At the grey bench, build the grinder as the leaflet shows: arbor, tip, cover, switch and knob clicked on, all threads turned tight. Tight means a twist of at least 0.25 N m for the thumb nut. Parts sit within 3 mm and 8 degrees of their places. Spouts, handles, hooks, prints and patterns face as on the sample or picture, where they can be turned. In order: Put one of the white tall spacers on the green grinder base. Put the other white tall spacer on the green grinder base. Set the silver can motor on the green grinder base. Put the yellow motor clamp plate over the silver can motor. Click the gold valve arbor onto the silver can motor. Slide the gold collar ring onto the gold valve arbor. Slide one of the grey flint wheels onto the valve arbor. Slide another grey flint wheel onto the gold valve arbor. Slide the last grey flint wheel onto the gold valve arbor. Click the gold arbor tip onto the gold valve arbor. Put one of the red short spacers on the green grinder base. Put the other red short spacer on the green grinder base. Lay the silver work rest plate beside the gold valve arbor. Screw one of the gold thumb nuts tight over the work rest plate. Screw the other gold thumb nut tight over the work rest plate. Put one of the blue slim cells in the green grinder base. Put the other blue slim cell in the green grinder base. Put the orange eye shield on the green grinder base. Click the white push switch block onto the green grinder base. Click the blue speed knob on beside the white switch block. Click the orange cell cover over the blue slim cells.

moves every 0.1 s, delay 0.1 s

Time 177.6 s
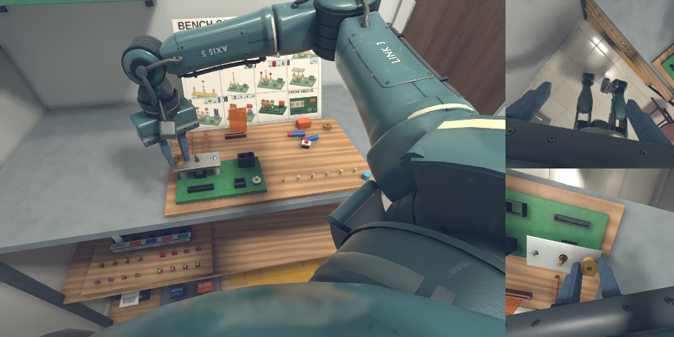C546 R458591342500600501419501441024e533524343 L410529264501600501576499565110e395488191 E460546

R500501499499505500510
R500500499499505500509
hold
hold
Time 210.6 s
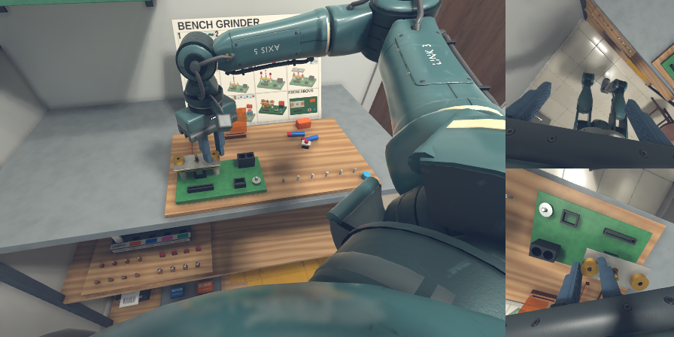C546 R478591345500600501420500440025e552525343 L410529264501600501576499565110e395488191 E460546

R499501499499556500500
R499501499500555500500
R500501499500555500500
R500501499499556500500e499495499
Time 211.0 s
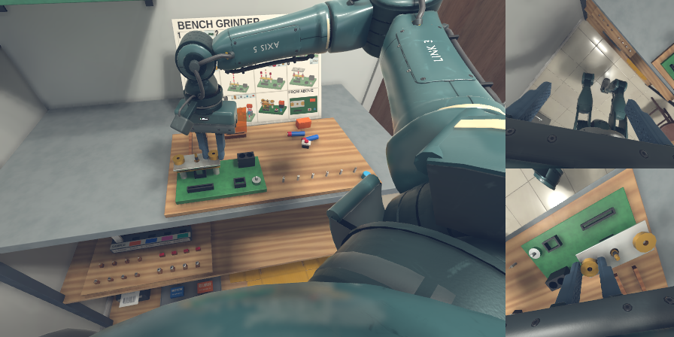C546 R478590345500600501402500518025e552523343 L410529264501600500576499565110e395488191 E460546

R500501499500556500500
R500500499500556500500
R500500499500552500500
R500500499500532500500
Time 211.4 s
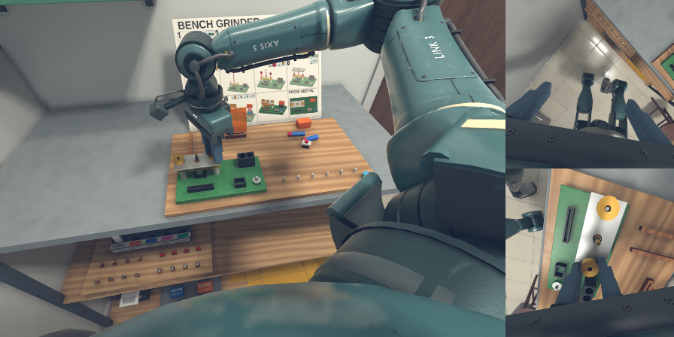C546 R478590345500600501447499585025e552521342 L410529264501600500576499565110e395488191 E460546

R500500499500512500500
hold
hold
R500500499500499500510
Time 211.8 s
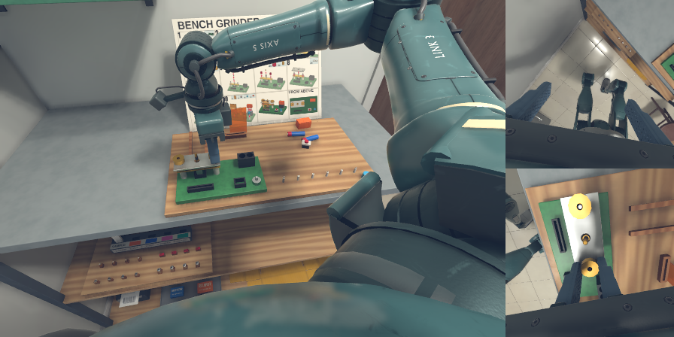C546 R478590345500600501474499596025e552521342 L410529264501600500576499565110e395488191 E460546

R500500499500499500509
hold
hold
R500500501500499500500
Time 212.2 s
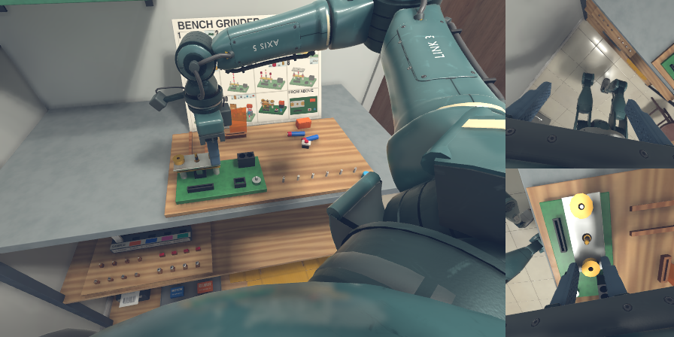C546 R478590345500600501473499596034e552521342 L410529264501600501576499565110e395488191 E460546

R500500500500492500500
R500500500500482500500e500499500
R500500500500466500500
R499500500500453500500
